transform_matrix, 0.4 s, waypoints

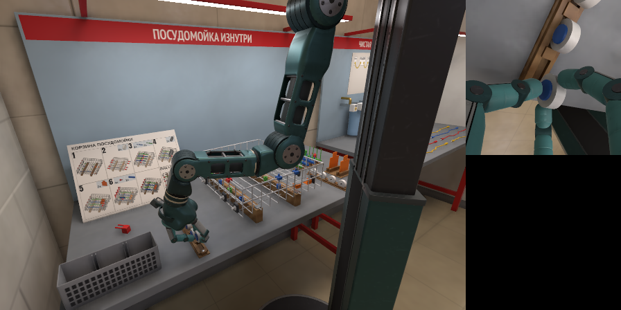R 374 145 59, -14 -34 -93, -69 -64 34, 25, tips 0 -10 147, 22 13 152, -23 13 152. Base. Camera 105 633 505, 26 -90 -34, -96 -27 -4
matrix: 0.714 -0.686 -0.143 0.374 -0.686 -0.643 -0.340 0.145 0.141 0.340 -0.930 0.059; gripper: 0.025; thumb: 0.000 -0.010 0.147; index: 0.022 0.013 0.152; middle: -0.023 0.013 0.152
base: 0.000 0.000 0.000

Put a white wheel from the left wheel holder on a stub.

matrix: 0.720 -0.662 -0.208 0.335 -0.693 -0.668 -0.271 0.065 0.040 0.339 -0.940 0.072; gripper: 0.010; thumb: 0.000 -0.011 0.147; index: 0.005 0.003 0.144; middle: -0.006 0.004 0.144
